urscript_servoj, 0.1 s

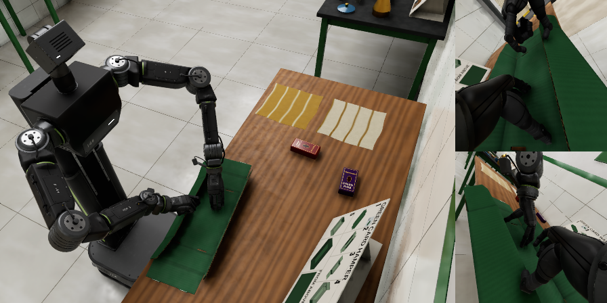R joints 75 36 -120 109 -8 -32 93, 467 -19 862, 21 22 -95, 67 67 30, 32, tips 10 10 95, 13 72 94, 6 36 62, -8 34 56, -18 33 51. L joints 72 37 -111 87 81 -22 -10, 507 89 814, 1 0 -100, -47 88 -1, 81, tips 12 11 103, 18 -89 104, 5 -88 105, -11 -90 102, -24 -88 86. Torso joints 780. Base. Camera 1016 -613 2075, -34 56 -75, 89 45 -7
servoj([1.3136, 0.6342, -2.0862, 1.9074, -0.1458, -0.5670, 1.6184]) # right
rq_move(155) # right
set_thumb([0.010, 0.010, 0.095]) # right
set_index([0.013, 0.072, 0.094]) # right
set_middle([0.006, 0.036, 0.062]) # right
set_ring([-0.008, 0.034, 0.056]) # right
set_little([-0.018, 0.033, 0.051]) # right
servoj([1.2531, 0.6425, -1.9293, 1.5264, 1.4152, -0.3762, -0.1684]) # left
rq_move(0) # left
set_thumb([0.012, 0.011, 0.103]) # left
set_index([0.018, -0.089, 0.104]) # left
set_middle([0.005, -0.088, 0.105]) # left
set_ring([-0.011, -0.090, 0.102]) # left
set_little([-0.024, -0.088, 0.086]) # left
set_torso([0.780])
set_base([0.000, 0.000, 0.0000])

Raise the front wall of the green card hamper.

servoj([1.3197, 0.6743, -2.0950, 2.0093, -0.1586, -0.6280, 1.6068]) # right
rq_move(161) # right
set_thumb([0.008, 0.012, 0.094]) # right
set_index([0.013, 0.071, 0.094]) # right
set_little([-0.018, 0.033, 0.050]) # right
servoj([1.2495, 0.6274, -1.9366, 1.5074, 1.4271, -0.3950, -0.1739]) # left
set_middle([0.004, -0.085, 0.107]) # left
set_base([0.000, 0.000, 0.0002])
